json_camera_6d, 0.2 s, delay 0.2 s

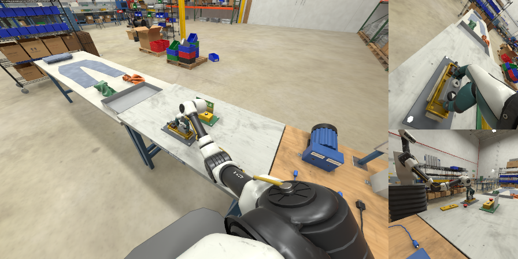R -73 -15 831, 0 71 71, -80 -43 42, 61, tips 15 7 125, 24 83 125, 6 84 125, -10 42 56, -22 42 51. Base. Head -30 45. Camera 648, 0 -70 -71
{"arm": {"position": [-0.073, -0.015, 0.831], "rotation": [-0.600, 0.564, -0.566, -0.800, -0.427, 0.422], "gripper": 0.061, "thumb": [0.015, 0.007, 0.125], "index": [0.024, 0.083, 0.125], "middle": [0.006, 0.084, 0.125], "ring": [-0.010, 0.042, 0.056], "little": [-0.022, 0.042, 0.051]}, "base": [0.000, 0.000, 0.000], "head": [-0.524, 0.786]}

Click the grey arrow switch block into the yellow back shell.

{"arm": {"position": [-0.074, -0.012, 0.834], "rotation": [-0.601, 0.565, -0.565, -0.799, -0.428, 0.422], "gripper": 0.047, "thumb": [0.018, 0.051, 0.114], "index": [0.022, 0.060, 0.121], "middle": [0.005, 0.062, 0.120], "ring": [-0.011, 0.042, 0.057], "little": [-0.021, 0.041, 0.052]}, "base": [0.000, 0.000, 0.000], "head": [-0.521, 0.786]}
